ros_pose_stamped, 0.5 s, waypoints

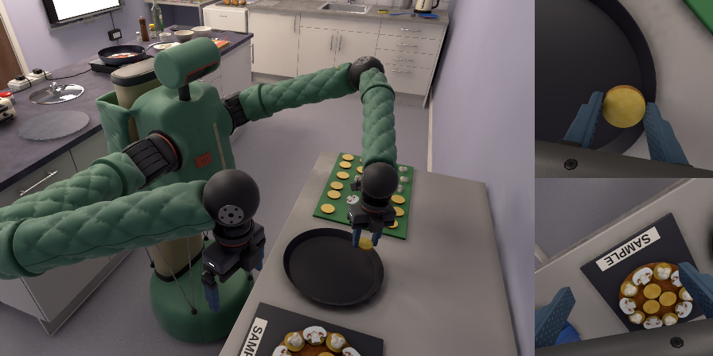R 643 -492 223, 0 0 -100, 8 100 0, 110. L 776 -95 67, 0 0 -100, 77 63 0, 43. Camera 920 -825 775, -44 69 -58, 84 54 1
right_pose: {position: {x: 0.6428, y: -0.4922, z: 0.2229}, orientation: {x: -0.042, y: -0.999, z: 0.000, w: 0.002}}
right_gripper: {position: 0.1100}
left_pose: {position: {x: 0.7755, y: -0.0945, z: 0.0674}, orientation: {x: -0.428, y: -0.904, z: -0.001, w: 0.002}}
left_gripper: {position: 0.0433}

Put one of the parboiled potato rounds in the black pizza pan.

right_pose: {position: {x: 0.6429, y: -0.4925, z: 0.2229}, orientation: {x: -0.042, y: -0.999, z: 0.000, w: 0.002}}
left_pose: {position: {x: 0.7915, y: -0.1920, z: 0.0472}, orientation: {x: -0.526, y: -0.850, z: -0.001, w: 0.001}}
left_gripper: {position: 0.0410}
